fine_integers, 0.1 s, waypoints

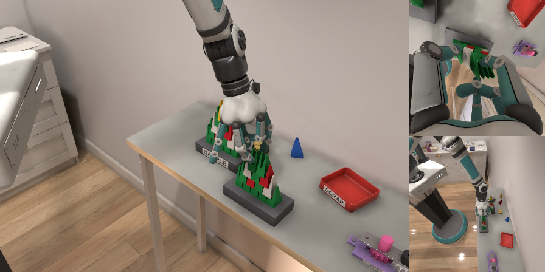R 585 103 152, 22 -25 -94, -5 -97 24, 51, tips 0 -57 146, 23 -8 148, -12 -17 93, -14 19 147, -93 -30 145. Base. Camera 352 -503 652, 16 80 -58, 98 -20 -2
58477,10294,15212,28705,-290,3344,5138,0,-5740,14638,2326,-774,14777,-1201,-1673,9331,-1365,1861,14723,-9288,-3040,14452,0,0,0

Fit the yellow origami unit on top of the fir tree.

58293,10709,17852,28700,-279,3328,5267,0,-5701,14657,2579,-850,14777,-1199,-1711,9368,-1487,2109,14723,-9449,-3115,14376,8,-8,0
